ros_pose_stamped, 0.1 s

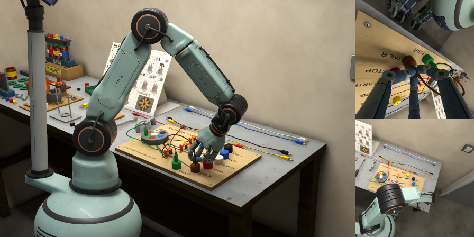R 208 -216 69, 5 57 -82, 7 82 57, 8, tips 0 -6 144, 13 5 146, -14 6 147. Base. Camera -943 -976 782, 75 54 -38, 57 -82 -5
pose: {position: {x: 0.2084, y: -0.2163, z: 0.0693}, orientation: {x: 0.044, y: 0.953, z: 0.301, w: 0.014}}
gripper: {position: 0.0078}
thumb: {thumb_x: 0.0000, thumb_y: -0.0064, thumb_z: 0.1443}
index: {index_x: 0.0131, index_y: 0.0053, index_z: 0.1465}
middle: {middle_x: -0.0141, middle_y: 0.0056, middle_z: 0.1467}
base: {forward: 0.0000, left: 0.0000, turn_left: 0.000}

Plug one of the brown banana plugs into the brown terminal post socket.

pose: {position: {x: 0.2093, y: -0.2132, z: 0.0790}, orientation: {x: 0.044, y: 0.978, z: 0.205, w: 0.011}}
gripper: {position: 0.0232}
thumb: {thumb_x: 0.0000, thumb_y: -0.0184, thumb_z: 0.1463}
index: {index_x: 0.0181, index_y: 0.0103, index_z: 0.1465}
middle: {middle_x: -0.0191, middle_y: 0.0106, middle_z: 0.1467}
